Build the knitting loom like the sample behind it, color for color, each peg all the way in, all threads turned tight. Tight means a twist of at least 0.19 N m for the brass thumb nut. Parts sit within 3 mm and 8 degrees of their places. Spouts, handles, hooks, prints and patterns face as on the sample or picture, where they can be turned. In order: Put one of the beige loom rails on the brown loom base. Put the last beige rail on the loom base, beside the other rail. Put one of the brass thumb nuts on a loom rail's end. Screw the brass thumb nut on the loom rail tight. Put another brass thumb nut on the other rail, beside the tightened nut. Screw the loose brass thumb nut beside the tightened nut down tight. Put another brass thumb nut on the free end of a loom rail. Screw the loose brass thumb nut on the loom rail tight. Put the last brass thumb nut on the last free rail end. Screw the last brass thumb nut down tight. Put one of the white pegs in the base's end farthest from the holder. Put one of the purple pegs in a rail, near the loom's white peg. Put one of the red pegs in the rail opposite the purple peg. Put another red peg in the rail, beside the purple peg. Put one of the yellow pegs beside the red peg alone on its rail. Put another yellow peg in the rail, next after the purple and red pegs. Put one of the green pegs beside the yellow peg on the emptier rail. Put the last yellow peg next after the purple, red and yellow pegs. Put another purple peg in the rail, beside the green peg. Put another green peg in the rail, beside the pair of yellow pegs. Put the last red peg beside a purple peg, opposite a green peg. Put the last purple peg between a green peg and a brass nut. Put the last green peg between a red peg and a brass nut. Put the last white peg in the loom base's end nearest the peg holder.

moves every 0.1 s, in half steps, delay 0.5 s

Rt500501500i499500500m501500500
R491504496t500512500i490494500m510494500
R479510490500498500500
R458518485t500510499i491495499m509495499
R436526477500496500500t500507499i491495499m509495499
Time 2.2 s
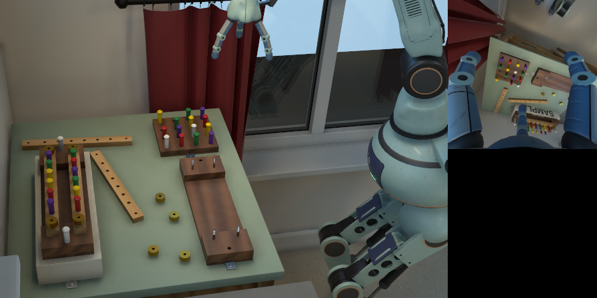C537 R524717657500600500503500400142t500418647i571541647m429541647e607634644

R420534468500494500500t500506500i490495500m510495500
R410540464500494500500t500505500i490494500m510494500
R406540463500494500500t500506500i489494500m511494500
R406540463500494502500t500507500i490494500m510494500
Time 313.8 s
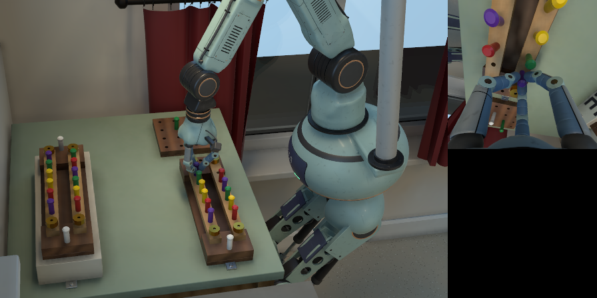C537 R497771595500600500400500498009t500487646i511506646m489506646e542640622

R484474569500502500500
R479494589500504500500
R475506595502504500500
R475508597502504500500
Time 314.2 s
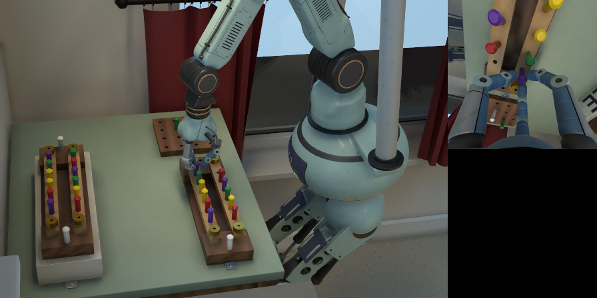C537 R496767596500600500400500498022t500481646i516509646m484509646e544639623

R477508597502504500500
R477508599502504500500
R477510599502504502500
R477510595502506502500
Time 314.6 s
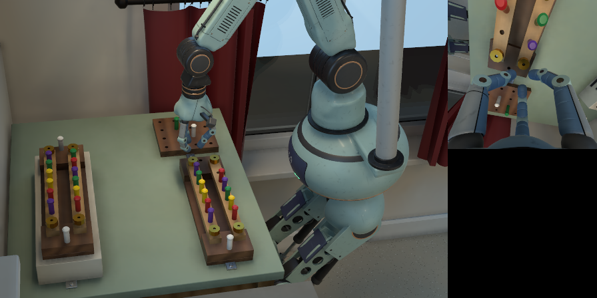C537 R493763612500600499400500500025t500479647i518510647m482510647e547636630

R477510591
R479510585502504500500
R484512567
R490512546
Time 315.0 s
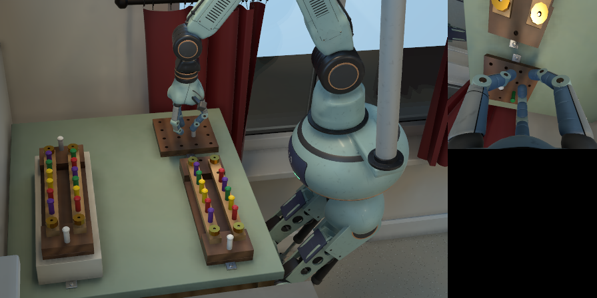C537 R488765633500600499400500503025t500479647i518510647m483510647e545636636

R495512528
R497512516
R498510506500502500500
R498506502
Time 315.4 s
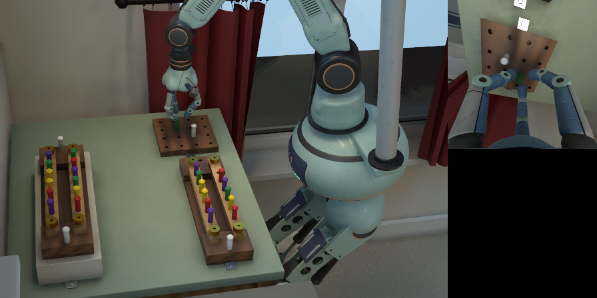C537 R483767652499600500400499506025t500479647i518510647m483510647e540639642

R500502500
hold
hold
hold
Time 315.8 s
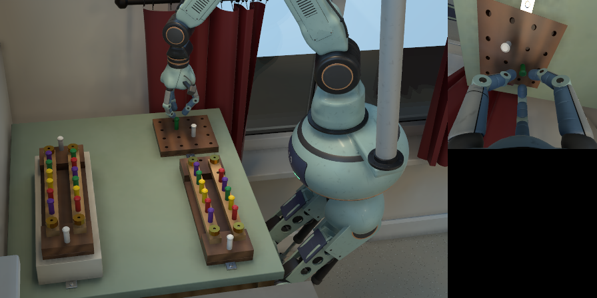C537 R482769657499600500400499506025t500479647i518510647m483510647e537640645

R498510500
R498520500500498500500
R498526500
R500526500t500505500i495497500m505497500
R500522500
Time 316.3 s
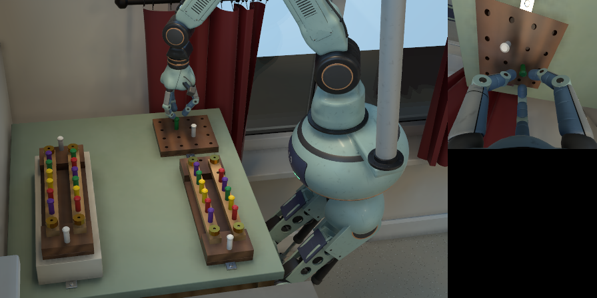C537 R482770657499600500400499507025t500479647i518510647m483510647e536641645

R500518498t500505500i495497500m505497500
R500510498t500505500i495497500m505497500
R500504500t500505500i495497500m505497500
Rt500505500i495497500m505497500
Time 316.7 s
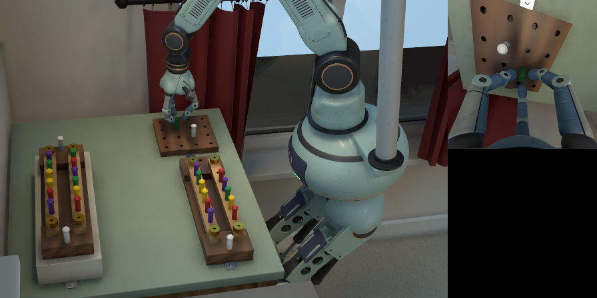C537 R482774657499600500400499506025t500479647i518510647m483510647e534643645

Rt500503498i496497497m505498497
Rt500507495i490494493m511494493
Rt500512493i484491489m516491489
Rt500513493i483491489m516491489
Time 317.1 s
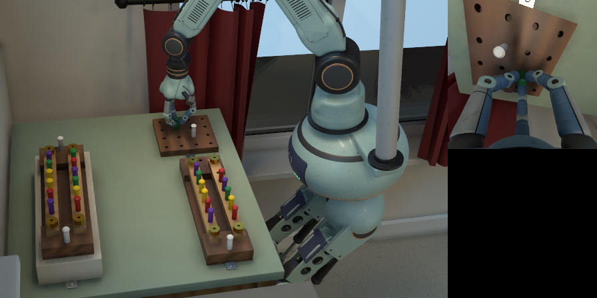C537 R481777657499600500400499506011t500486647i512507647m489506647e531644646

Ri484491490
R500498500
R500486500m515491490
R500470498
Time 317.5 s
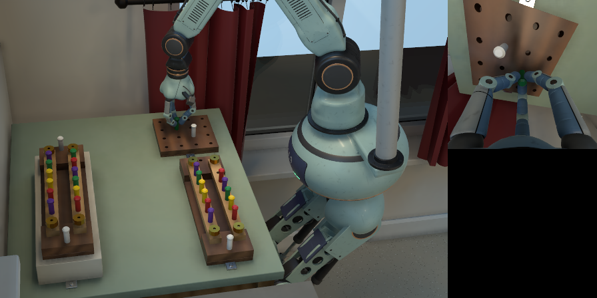C537 R481777657499600500400499506008t500488646i510506647m490505647e531645646

R506452486
R517444467500498500500
R530454441500496500500
R539470421500496498500
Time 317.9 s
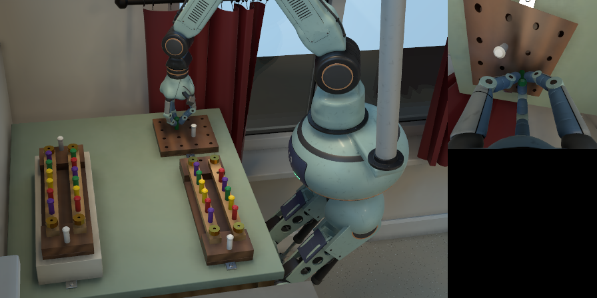C537 R482777657499600500400499506007t500488646i510506646m491505646e531644646

R545482410500496498500
R547486408
R547488408498496500500
R547488406498496500500
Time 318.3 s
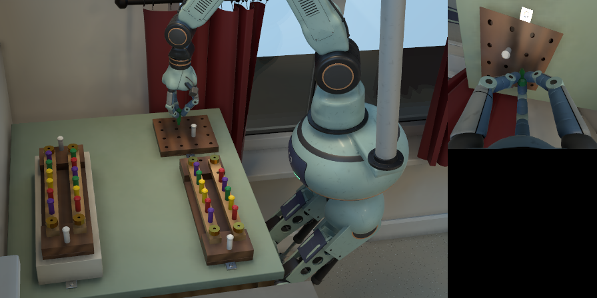C537 R484767652499600500400499505007t500488646i510506646m491505646e539639643

R547488406498496498500
R545488408498496498500
R545488410498496500500
R543490415500496500500
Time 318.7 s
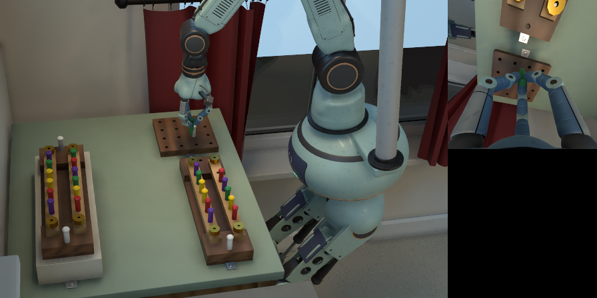C537 R494763633499600501400499503007t500488646i510506646m491505646e549634637

R536498429
R524506447498498498500
R513512470
R508512486
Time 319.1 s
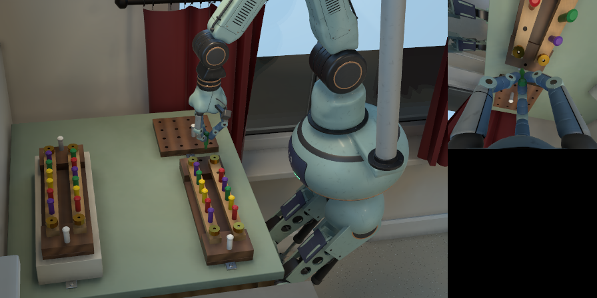C537 R504760613499600500400499500007t500488646i510506646m491505646e556632633

R504510494
R500506498
hold
hold
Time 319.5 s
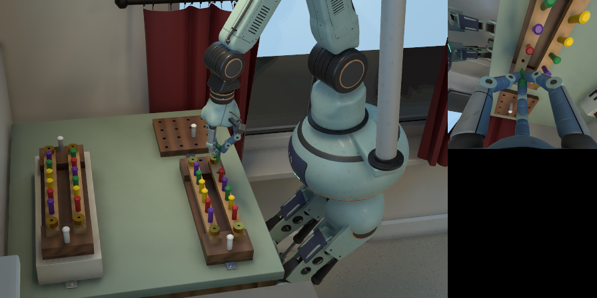C537 R511760599499600501400499498007t500488646i510506646m491505646e558631630

hold
R500510500
R498520500
R498522500
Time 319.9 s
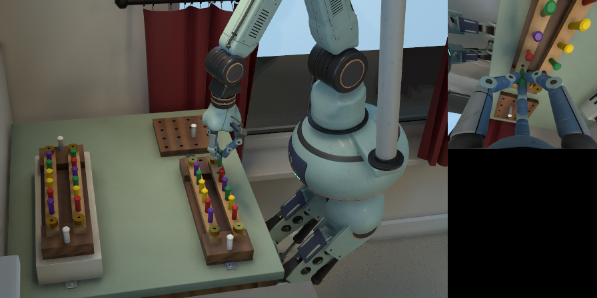C537 R511762598500600500400500498007t500488646i510506646m491505646e556632629

R498518500
R500514500
R500510500
R500506500
Rm514490491
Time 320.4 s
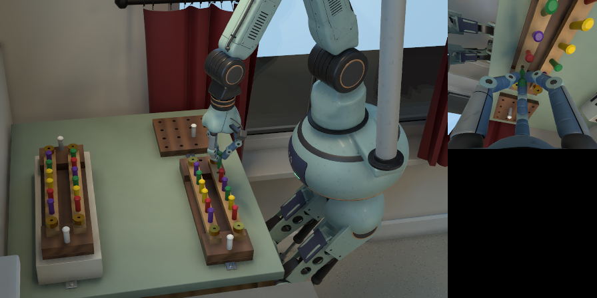C537 R511763598500600500400500498007t500488646i510506646m491505646e555633628

hold
hold
R500504500
R500510500
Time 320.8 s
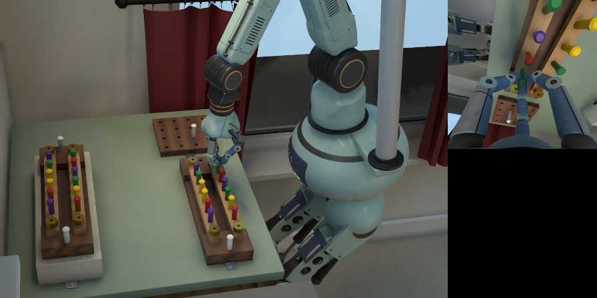C537 R511767598500600500400500498007t500488646i510506646m491505646e552634627

R500514502
R502514502
R502514500
R502518500
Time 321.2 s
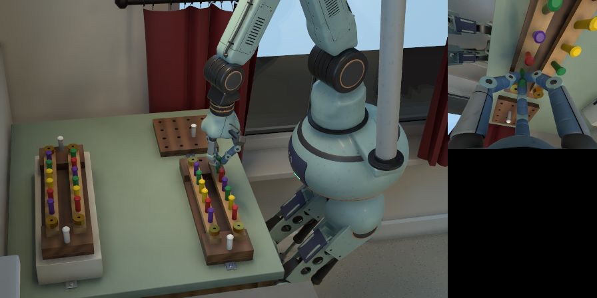C537 R511767598500600500400500498007t500488646i510506646m491505646e552634627

R500520500
R500518500
R500514500
hold
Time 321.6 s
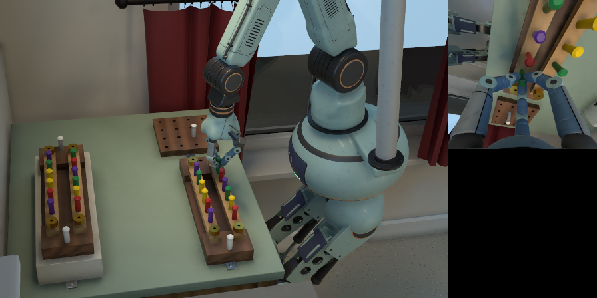C537 R511769598499600500400499498007t500488646i510506646m491505646e551635626

hold
R500508500t500506497i492495496m508495496
R500504500t500501500i499500500m501500500
R500504500t500498500i502501500m498501500
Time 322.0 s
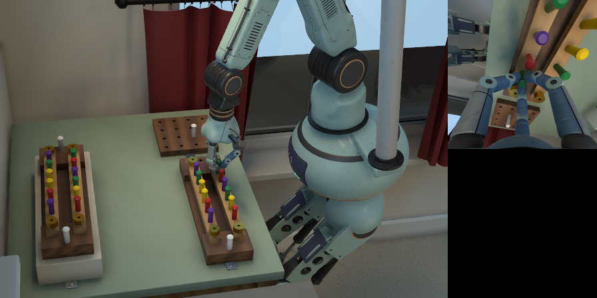C537 R511771598499600500400499497006t500488646i510506646m491505646e549635625

R500500500t500496500i503502500m497502500
R500488500t500493500i506504500m493504500
R500472502t500493500i507504500m493505500
R497458516500496500500t500496500i505502500m495503500
R489452536500494500500
R478470563500492500500
